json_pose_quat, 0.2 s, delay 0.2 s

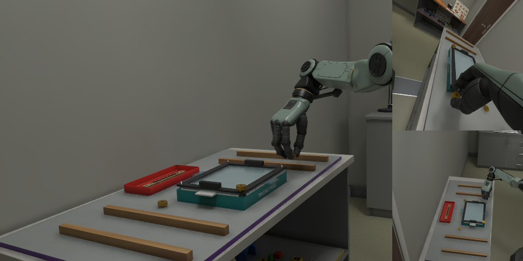R 467 -444 94, 0 0 -100, 71 71 0, 15, tips 20 40 148, 31 74 150, 7 74 150, -13 50 69. Base. Camera 451 879 370, 22 -96 -15, -97 -22 -6
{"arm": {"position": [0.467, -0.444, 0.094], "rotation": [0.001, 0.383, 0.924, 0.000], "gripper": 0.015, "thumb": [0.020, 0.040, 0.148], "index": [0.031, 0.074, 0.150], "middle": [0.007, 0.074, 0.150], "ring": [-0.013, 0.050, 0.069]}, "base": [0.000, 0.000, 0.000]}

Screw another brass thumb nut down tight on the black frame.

{"arm": {"position": [0.492, -0.410, 0.095], "rotation": [-0.002, 0.162, 0.987, -0.001], "gripper": 0.000, "thumb": [0.022, 0.057, 0.143], "index": [0.030, 0.065, 0.147], "middle": [0.007, 0.065, 0.146], "ring": [-0.013, 0.050, 0.068]}}
